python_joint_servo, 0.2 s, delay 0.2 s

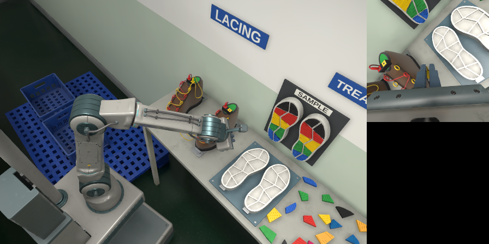R joints 39 7 -10 104 32 42 -17, 467 -353 190, 57 -16 -81, -67 -65 -35, 7. Torso joints 357. Camera -97 -545 1034, 49 36 -79, 59 -80 0
arm.servo_j([0.686, 0.124, -0.179, 1.816, 0.551, 0.734, -0.288])
arm.gripper.move(0.007)
torso.move(0.357)

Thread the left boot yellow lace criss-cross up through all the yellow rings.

arm.servo_j([0.648, 0.154, -0.206, 1.859, 0.671, 0.646, 0.129])
arm.gripper.move(0.000)
